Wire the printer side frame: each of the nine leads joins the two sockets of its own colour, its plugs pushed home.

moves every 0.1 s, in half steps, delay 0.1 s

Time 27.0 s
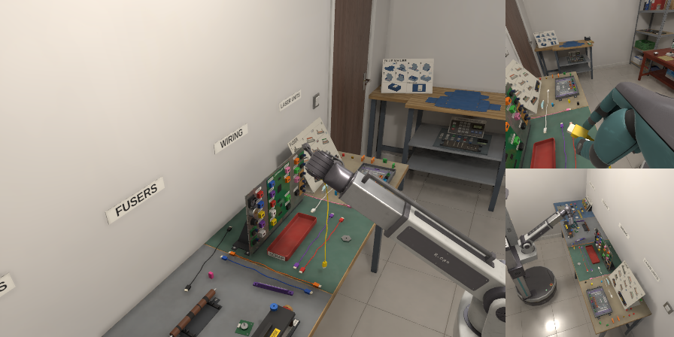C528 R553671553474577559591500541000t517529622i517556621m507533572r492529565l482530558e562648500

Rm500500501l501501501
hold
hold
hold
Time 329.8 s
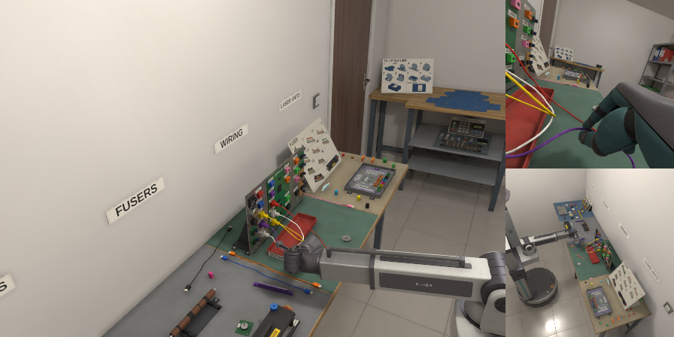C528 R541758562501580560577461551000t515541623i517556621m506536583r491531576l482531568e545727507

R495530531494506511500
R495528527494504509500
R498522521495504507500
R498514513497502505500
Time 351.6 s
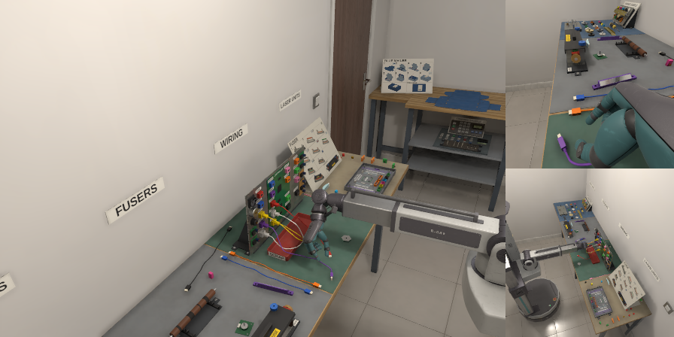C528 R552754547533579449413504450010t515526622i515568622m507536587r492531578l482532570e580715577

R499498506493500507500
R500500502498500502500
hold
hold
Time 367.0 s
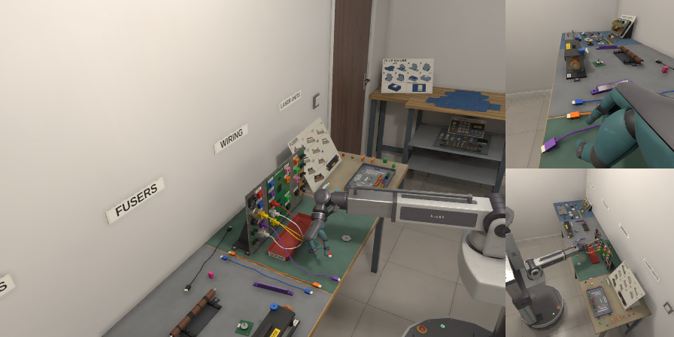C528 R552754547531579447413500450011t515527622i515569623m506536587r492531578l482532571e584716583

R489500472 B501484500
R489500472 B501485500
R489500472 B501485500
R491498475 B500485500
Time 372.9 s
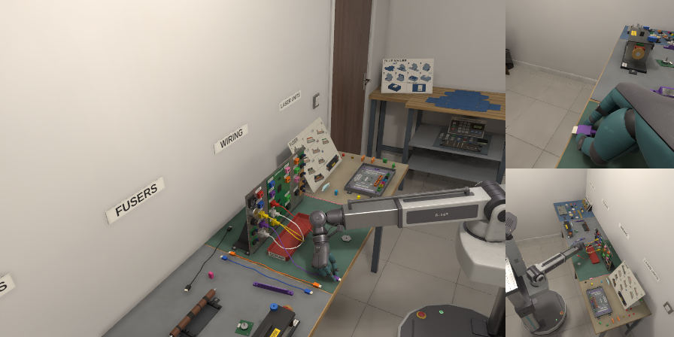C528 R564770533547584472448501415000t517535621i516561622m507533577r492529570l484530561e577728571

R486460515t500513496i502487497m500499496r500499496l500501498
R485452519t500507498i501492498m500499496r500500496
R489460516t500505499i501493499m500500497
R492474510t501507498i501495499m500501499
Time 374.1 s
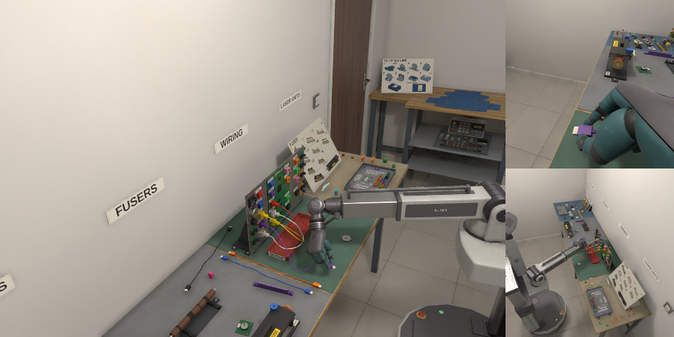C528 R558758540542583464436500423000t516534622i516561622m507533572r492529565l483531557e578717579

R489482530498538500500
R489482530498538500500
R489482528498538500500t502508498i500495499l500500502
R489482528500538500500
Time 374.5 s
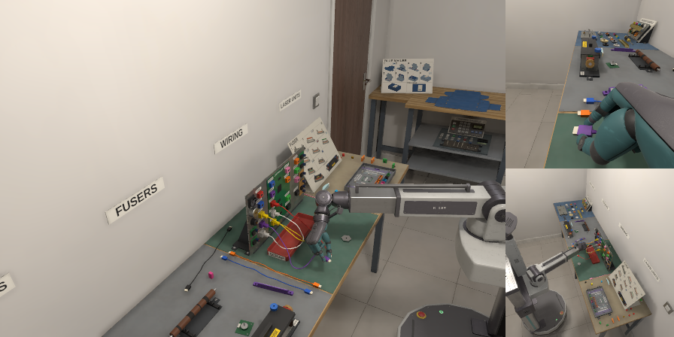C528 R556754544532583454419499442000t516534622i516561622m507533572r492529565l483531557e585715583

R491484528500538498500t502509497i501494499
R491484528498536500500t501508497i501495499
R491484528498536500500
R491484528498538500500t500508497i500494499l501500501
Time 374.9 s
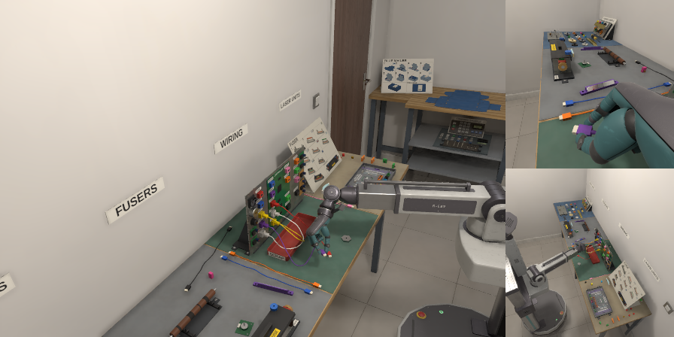C528 R553750551516582445405499470000t518534622i516561622m507533572r492529565l482531558e595711585

R490484526498538500500i500495499m500500499
R490484526500538500500t500509497i501493498l501500500
R490482526500538500500i501494499
R490482526498536500500t500510497i501491498r500500498
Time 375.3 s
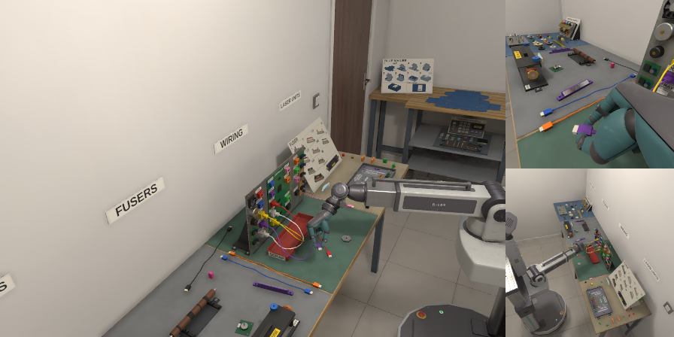C528 R550746556500582442400499498000t517535622i516562622m507533572r492529565l483531558e603709584

R490484526498536500500t500511496i501489497m500500499
R490484526498538500500t500509497i501491498r500500498l501500500
R489482526498538500500t500511496i501490497m500500499
R489482526500538500500t501512496i502488497
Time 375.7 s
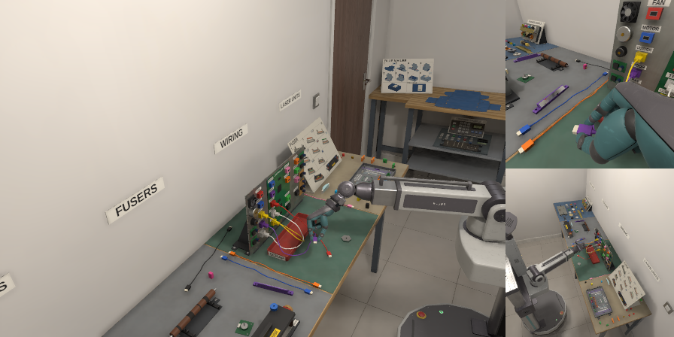C528 R548743562484581443403499526000t517535622i516562622m507533571r492529565l483531557e608706582

R489482526500538500500t500514495i502486496r500500498
R489482526498536500500t501516494i503485496
R489482526498536500500
R489482526500538500500t500512495i502487496m500500499
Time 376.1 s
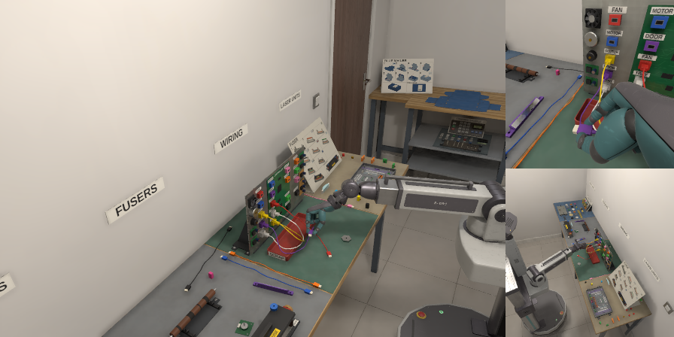C528 R545739567469580449414500552000t518536622i517562622m507533571r492529564l483530557e610703578

R488480524500538502500t500514495i501485496
R488482524500538502500t501515494i502484495
R486484525500538502500
R486482525500538502500
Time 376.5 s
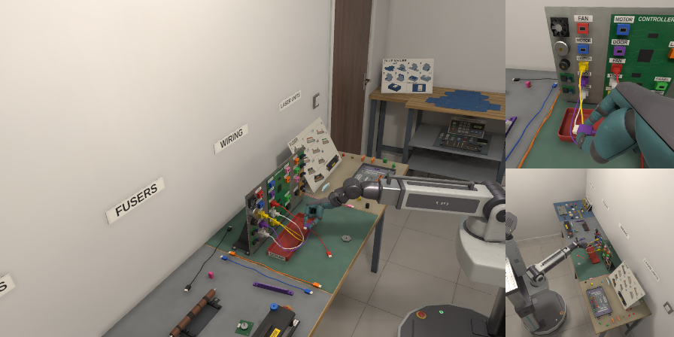C528 R542735572457580458430499571000t517536622i516561622m507533570r492529564l483530557e610701574

R488482523498538502500
R488484523498538500500
R488484523500538500500
R488484524500538502500
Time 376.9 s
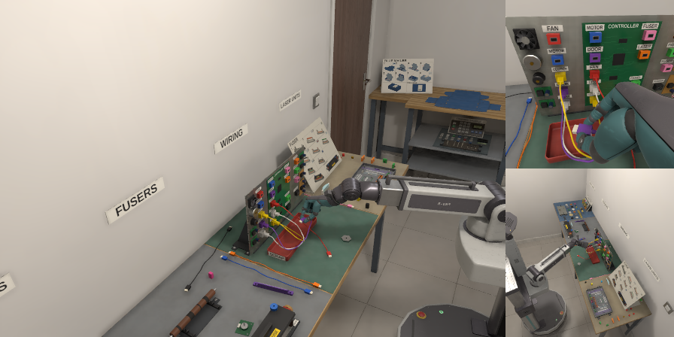C528 R539731578445579474456499590000t518536622i517561622m507533570r492529564l483530557e606697567

R488484523500538502500
R485484521500538502500
R485484521500538502500
R486484523500538500500
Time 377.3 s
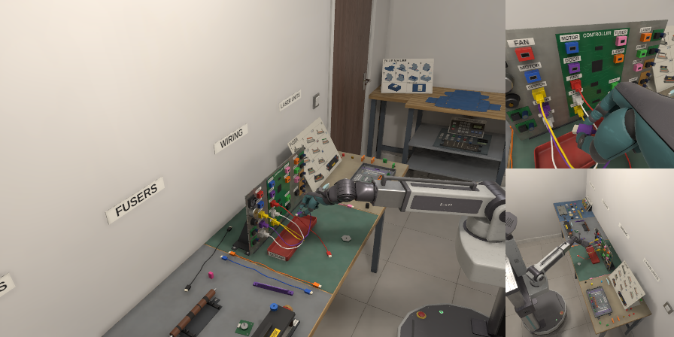C528 R536727583438578490483498598000t518536622i517561622m507533570r492529564l483530557e599694562

R486484523498538500500t501513495i501487497
R485484521498538502500t501514494i501486496
R486484523500538502500t500512495i501487496
R486484523500536502500t500507497i501492498l501501500
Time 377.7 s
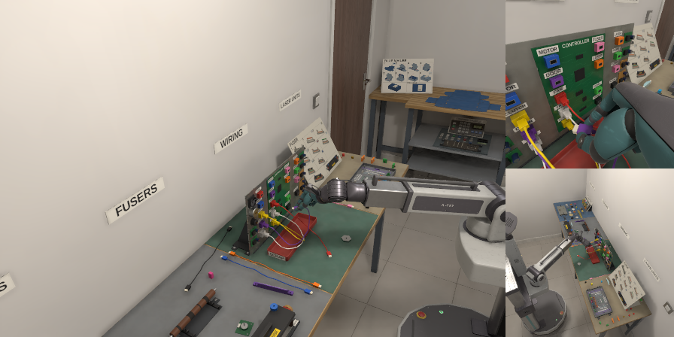C528 R533723588437577508511499599000t518536622i516561622m507533570r492529564l483530557e589691558

R486484523500536500500t500509497i501491498
R484484523500538500500t500508497i501492498
R484482525500538502500t500507498i501493499
R484482525500536502500t500509497i501491498
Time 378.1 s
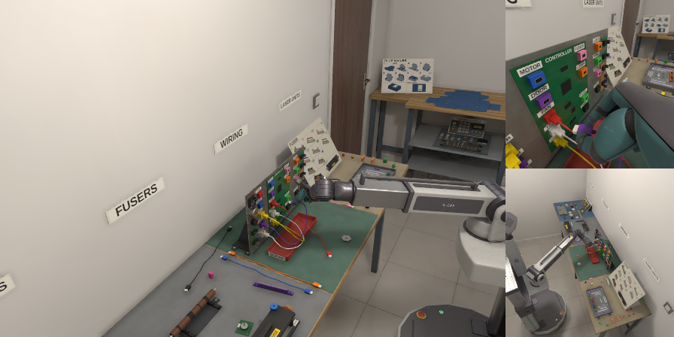C528 R530720594441577525538499592000t518535622i516562622m507533570r492529564l483531556e576688556

R485486521500530500500t500506498i501494499m500500501l501500502
R489490516500522500500
R496494509m500500502r499501500
R499498504l501500502
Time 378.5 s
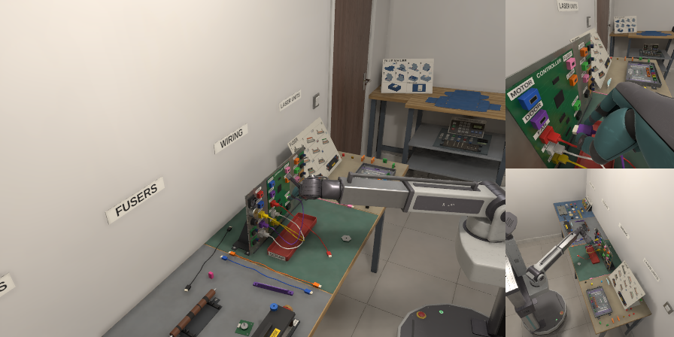C528 R528717597445576534553500585000t517535622i516562622m507533571r492529564l483531557e568686556

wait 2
R501500504
hold
R501500506 B500502500
R501500508 B500503500
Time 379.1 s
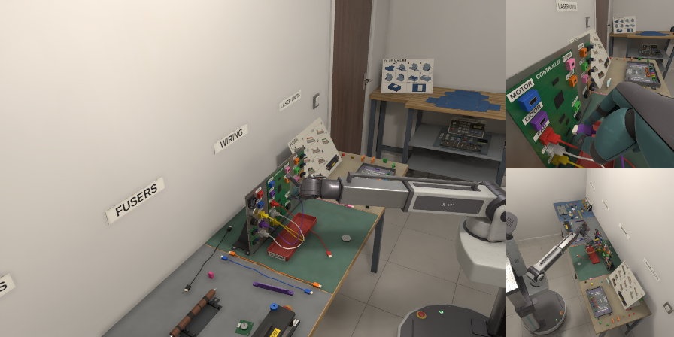C528 R528717597446577534553500585000t517535622i516562622m507533572r492530565l483531558e568686557

R502500510 B500504500
R504500511 B500505500
R504500513 B500505500
R504498513 B501506500
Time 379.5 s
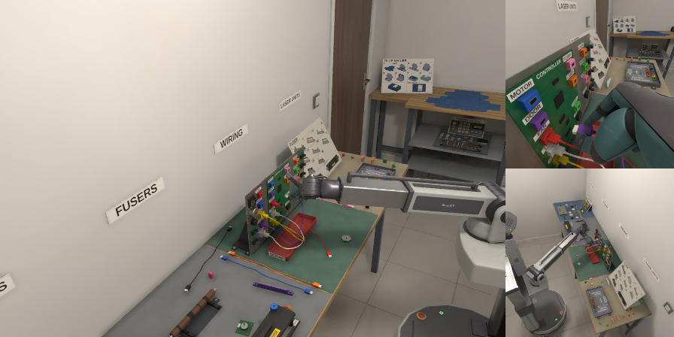C528 R528717597446577534553500585000t517535622i516562622m507533572r492530565l483531558e568686556

R507498517 B501507500
R505500517 B500508500
R507500517 B500509500
R507500519 B500510500
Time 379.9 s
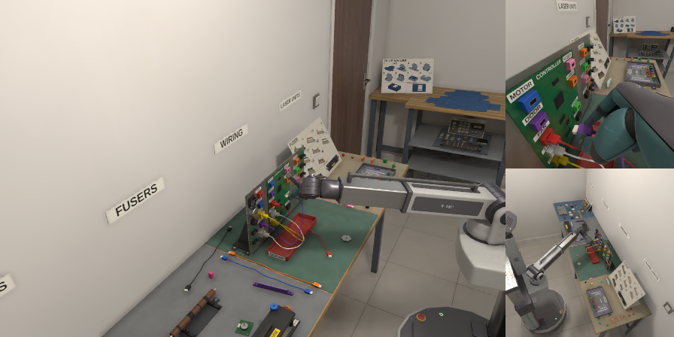C528 R528717597446577534553500585000t517535622i516562622m507533572r492530565l483531558e568686556

R508500521 B500511500
R509500525 B501511501
R511500525 B501512501
R509500527 B501512500
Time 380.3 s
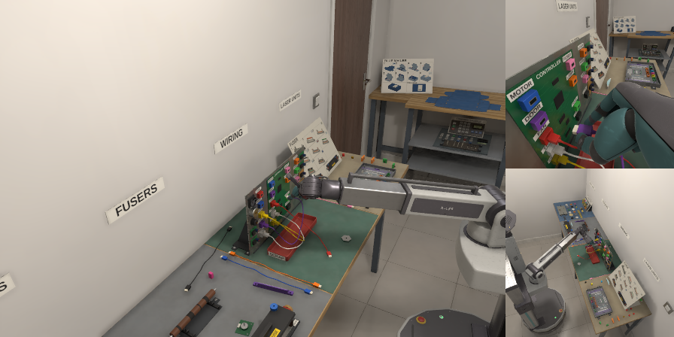C528 R528717597445577534553500585000t517535622i516562622m507533572r492530565l483531558e568686555

R511500526 B500513500
R511500528 B500514500
R511500528 B501514500
R511500528 B501515500
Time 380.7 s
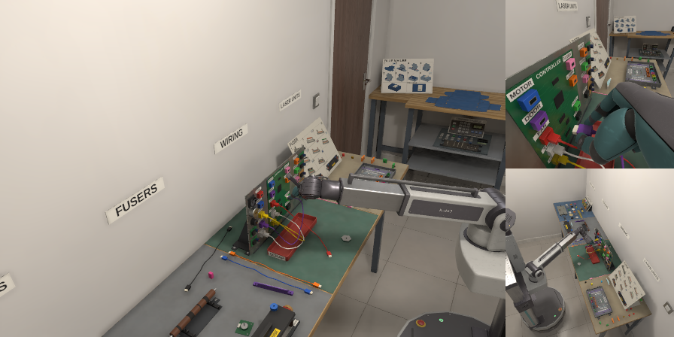C528 R528717597445577534553500585000t517535622i516562622m507533572r492530565l483531558e568686555

R512500530 B501515500
R512498530 B500516500
R512500532 B500516500
R514500532 B501516500
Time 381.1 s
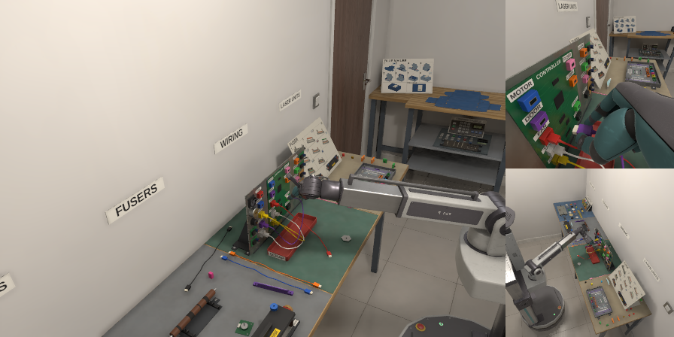C528 R528717597445577534553500585000t517535622i516562622m507533572r492530565l483531558e568686553

R514500534500502500500 B501517501
R512502534 B501517501
R512500532 B501517500
R512500534 B501517500
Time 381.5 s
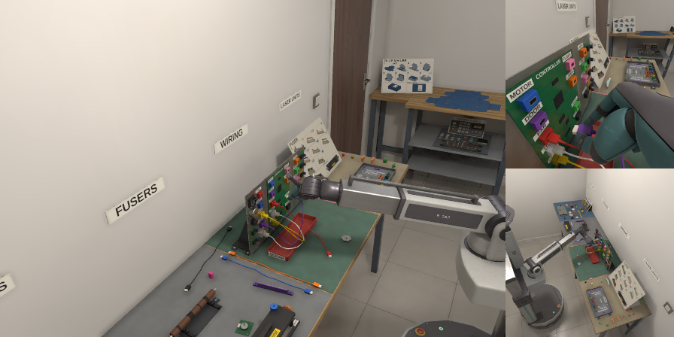C528 R528717597445576534553500585000t517535622i516562622m507533572r492530565l483531558e567686552

R512500534t499507498m500500501r500500499 B500517500
R514500534 B500517500
R514500534 B501518500
R512500534 B501518500
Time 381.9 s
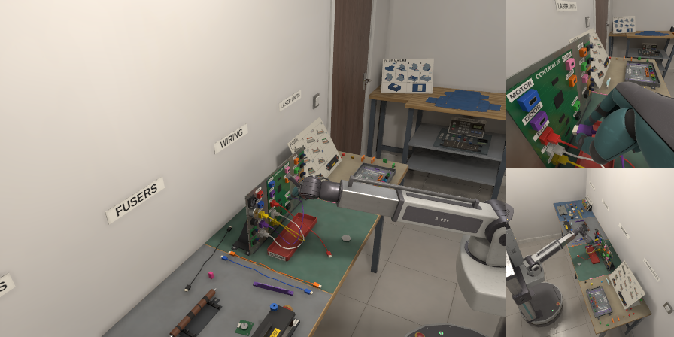C528 R528717597446576534553500585000t517535622i516562622m507533573r492530565l483531558e568686552

R512500532 B501517500
R514500534 B501517501
R514500534 B501517501
R512500532 B501516500
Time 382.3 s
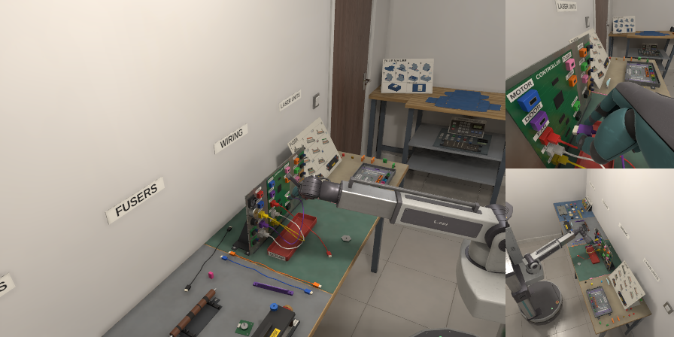C528 R528717597445576534553500585000t517535622i516562622m507533573r492530565l483531558e567686550

R512500532 B500516500
R512500530 B500516500
R513500528 B501516500
R512500530 B501515500
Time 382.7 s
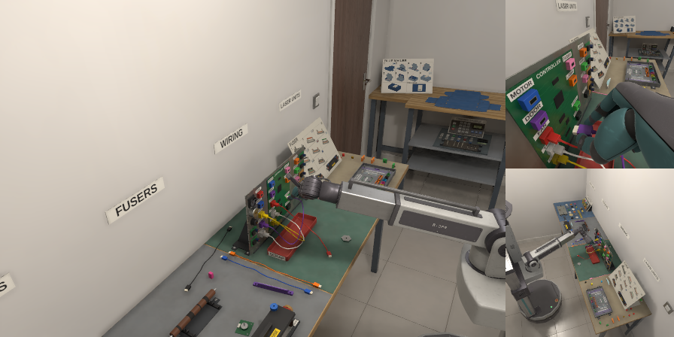C528 R528717597445576534553500585000t517535622i516562622m507533573r492530565l483531558e567686549

R509502529 B501514500
R511500528 B501514500
R511500526 B500513501
R509500525 B500513501
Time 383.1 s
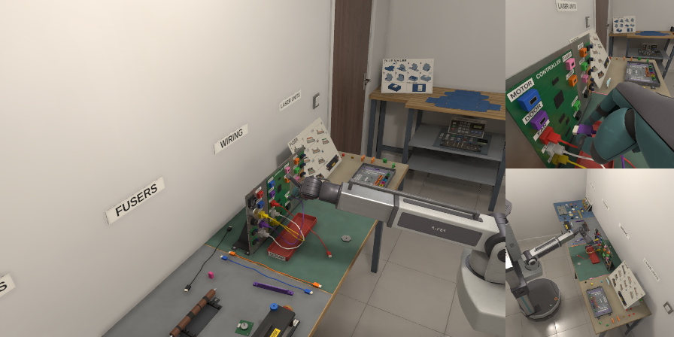C528 R528717597445576534553500585000t517535622i516562622m507533573r492530565l483531558e567686548

R511500525 B501512500
R508500523 B501511500
R506500521 B500511500
R507500519 B500510500
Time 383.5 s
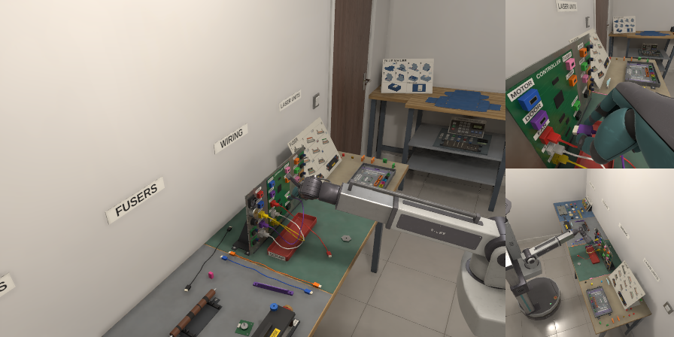C528 R528717597446577534553500585000t517535622i516562622m507533573r492530565l483531558e566686547

R507500517 B500509500
R507502519 B501508500
R505500517 B501508500
R504500513 B500507500
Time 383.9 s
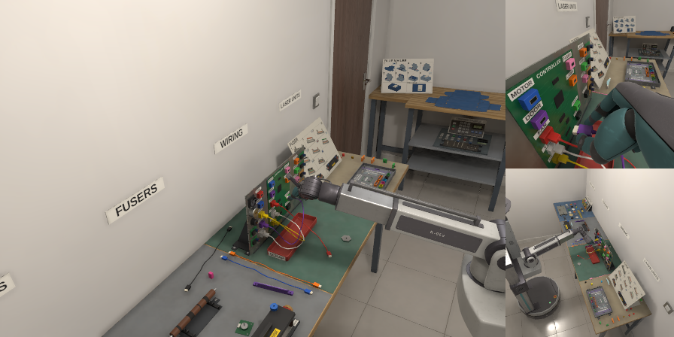C528 R528717597445576534553500585000t517535622i516562622m507533573r492530565l483531558e566686546

R504500511 B500506500
R504500511 B500505500
R502500510 B500504500
R501500508 B500503500
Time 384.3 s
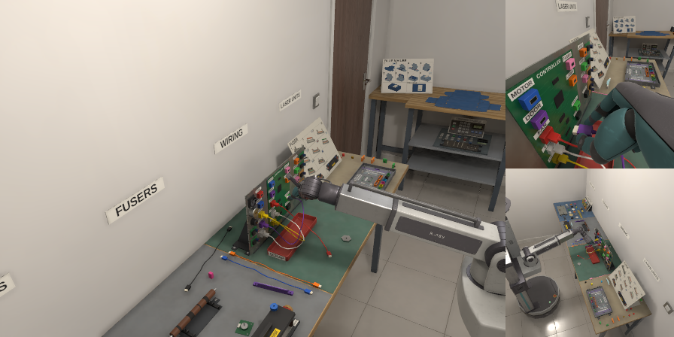C528 R528717596445576534553500585000t517535622i516562622m507533573r492530565l483531558e566686546

hold
R501500504 B500501500
hold
hold
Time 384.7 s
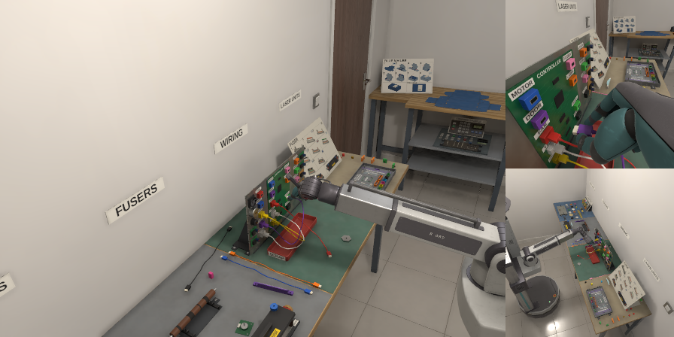C528 R528717596445576534553500585000t517535622i516562622m507533573r492530565l483531558e566686546

R489502508
R479504516t501509497i501493498m500500499r500500498
R471504521m500500498
R466504524t501510497i501491498l501500500
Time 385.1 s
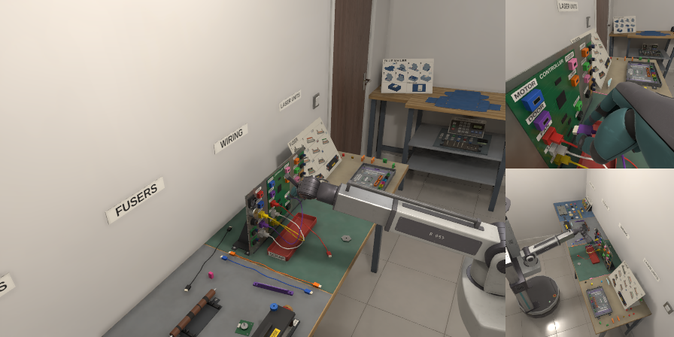C528 R525717599445576534553500585000t517535622i516562622m507533572r492529565l483531558e562686548

R464506525m500500498
R466506524
R475502519i502489497r499500498
R484500511
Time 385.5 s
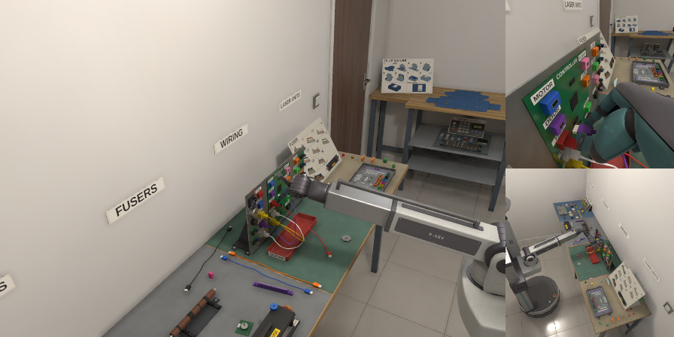C528 R518719603446577534553500585000t517536622i516562622m507533570r492529565l483531557e556687552

R491500506
Ri501491498
hold
hold
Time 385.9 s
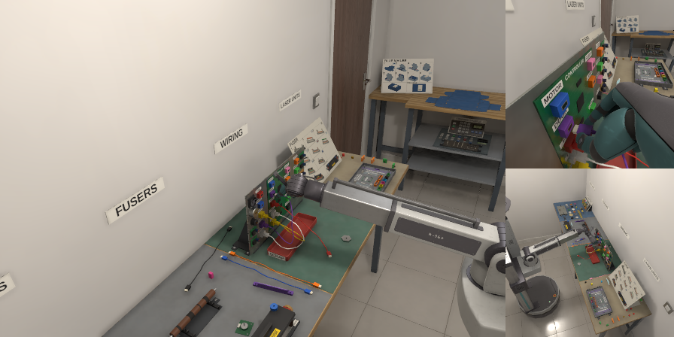C528 R516719605445576534553500585000t517535622i516562622m507533570r492529565l483531557e554687553

R496504503503506506500
R493506505506510511500
R493504505506506509500
R495502505
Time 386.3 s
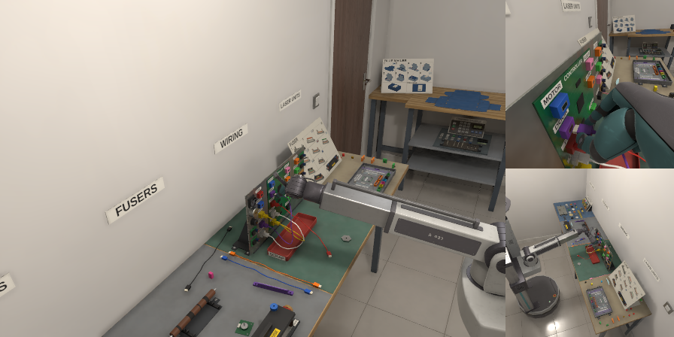C528 R515719605443573539557500583000t517535622i516562622m507533570r492529565l483531557e553689553

R494500503
hold
R496498503499500496500
R496500503501500494500
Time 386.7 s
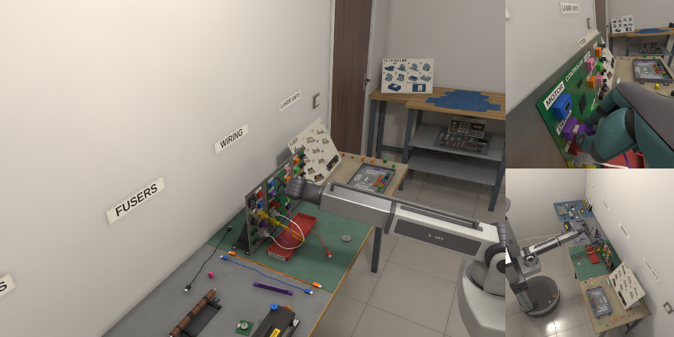C528 R514719606443572539557500582000t517536622i516562622m507533570r492529565l483531557e552689553

R497502505500496498500
R499502504497492507500t501511496i502488497
R501504504497498515500t501513495i502486496
R498506502497506517500t502515494i503484495
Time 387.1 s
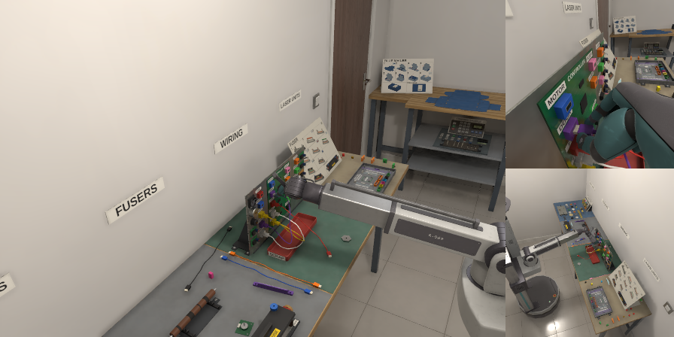C528 R514719606441572537554501584000t517536622i516562622m507533570r492529565l483531557e554690554

R496504499499510508500t501513495i502486496
R496500499500510500500t502516494i503484496
R494498503502502489500t502517493i503482495
R495496505503494485500t502519492i503480494
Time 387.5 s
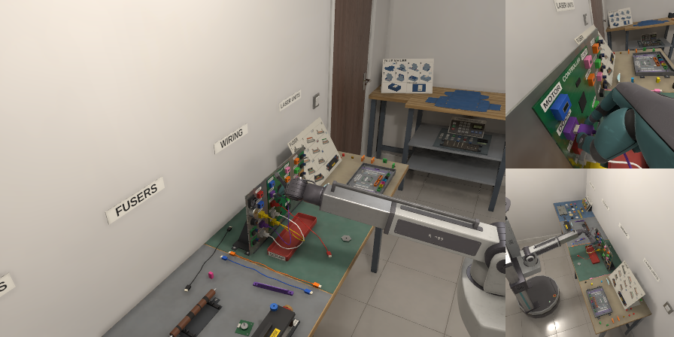C528 R514720606440569540559505581000t517536622i516562622m507533570r492529565l483531557e553690553

R496500503503494493500t502520491i503479493
R498502502501498504500
Ri503480494
hold
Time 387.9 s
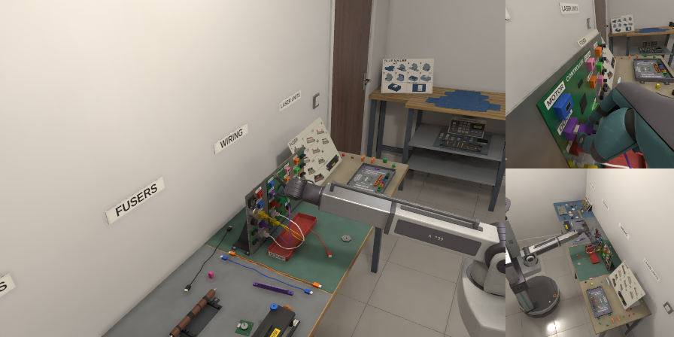C528 R514719606441571540557501582000t517536622i516561622m507533570r492529565l483531557e553690553

hold
hold
hold
R496502503505502503500
R498502502512502508500
